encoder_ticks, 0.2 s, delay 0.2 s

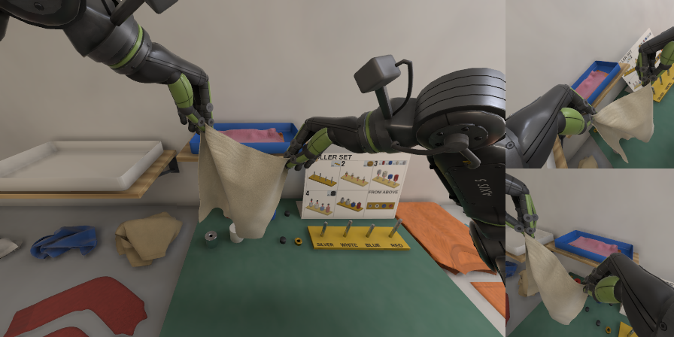R joints 83 42 -36 125 -105 87 -106, 416 -73 439, 11 57 -81, 96 15 23, 0, tips 14 46 124, 22 52 126, 5 52 126, -12 47 122, -28 49 110. L joints 139 44 -90 106 103 -74 47, 423 92 507, 15 -14 -98, -90 39 -20, 0, tips 14 -52 121, 23 -52 126, 3 -48 126, -13 -47 122, -27 -49 109. Torso joints 469. Base. Head 0 32. Camera 111 0 612, 85 0 -52, 0 -100 0
2988,2526,1638,3471,857,3041,844,0,14,46,124,22,52,126,5,52,126,-12,47,122,-28,49,110,3625,2544,1023,3251,3217,1210,2579,0,14,-52,121,23,-52,126,3,-48,126,-13,-47,122,-27,-49,109,469,0,0,2048,2050,2407

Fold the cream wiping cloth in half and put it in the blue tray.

3199,2428,1551,3328,808,3171,755,0,21,88,96,18,24,112,5,37,119,-12,47,122,-28,50,110,3664,2563,1008,3245,3140,1219,2664,0,21,-84,98,17,-23,111,6,-34,118,-13,-48,122,-28,-50,109,469,0,0,2048,2052,2407
